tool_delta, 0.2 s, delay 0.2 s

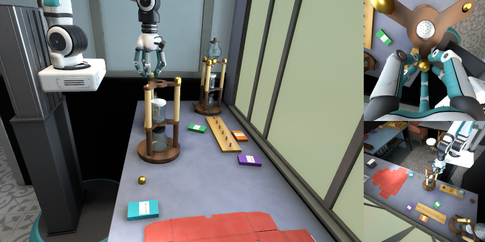R -118 196 844, 0 100 -1, -94 0 34, 37, tips 0 -26 147, 25 -9 146, 15 22 147, -15 22 146, -25 -9 147. Base. Camera 531, 2 43 90, 100 -4 0

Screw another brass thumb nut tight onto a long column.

R500500500500500514486t500510500i494502500m496494500r504494500l507503500 B500500500
